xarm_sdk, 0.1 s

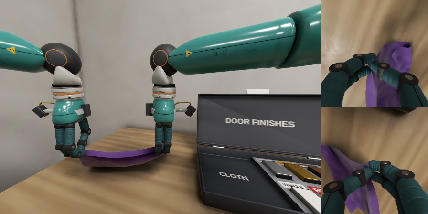R 485 49 106, 9 5 -99, -98 -19 -10, 0, tips 0 -11 145, 12 -1 146, -12 1 146. L 449 276 105, 11 2 -99, 98 19 11, 0, tips 0 0 143, 12 -5 146, -12 -12 143. Base. Camera 200 13 266, 98 14 -14, 14 -99 0
right.set_servo_cartesian([485.2, 48.7, 105.8, -174.5, 1.7, -78.6])
right.set_gripper_position(0)
right.move_thumb(0.0, -11.2, 145.1)
right.move_index(11.5, -1.0, 145.8)
right.move_middle(-11.5, 0.9, 146.5)
left.set_servo_cartesian([449.4, 276.0, 104.9, 173.8, 0.1, 100.9])
left.set_gripper_position(0)
left.move_thumb(0.0, 0.1, 143.0)
left.move_index(11.5, -5.1, 145.8)
left.move_middle(-11.5, -12.4, 143.0)
base.move(0.0, 0.0, 0.0)

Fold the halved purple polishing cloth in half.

right.set_servo_cartesian([477.2, 36.7, 147.9, -171.9, 2.5, -76.5])
right.move_thumb(0.0, 19.5, 126.3)
right.move_index(11.5, -23.2, 132.1)
right.move_middle(-11.5, -23.9, 131.3)
left.set_servo_cartesian([433.0, 258.7, 147.0, 171.3, 0.3, 102.9])
left.move_thumb(0.0, -23.5, 126.5)
left.move_index(11.5, 19.0, 133.5)
left.move_middle(-11.5, -2.1, 138.5)
base.move(0.1, 0.0, 0.0)
